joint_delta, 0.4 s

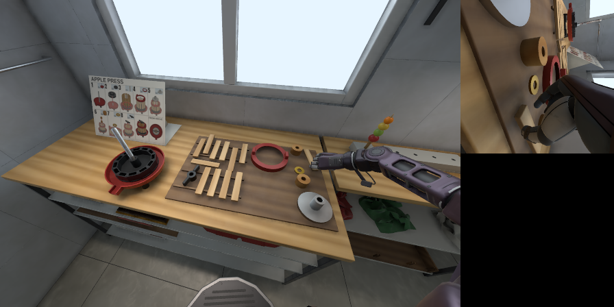R joints 72 72 -91 73 142 -44 -128, 537 -383 35, 60 -5 -80, 7 100 0, 20, tips 13 17 104, 13 61 105, 5 37 62, -8 34 56, -18 33 50. Torso joints 601. Base. Camera 133 -7 525, 71 -3 -70, -4 -100 0

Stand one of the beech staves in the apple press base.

R471490509484517508472500t500500500i500500500m500501500r501500500l500499500 B500500500
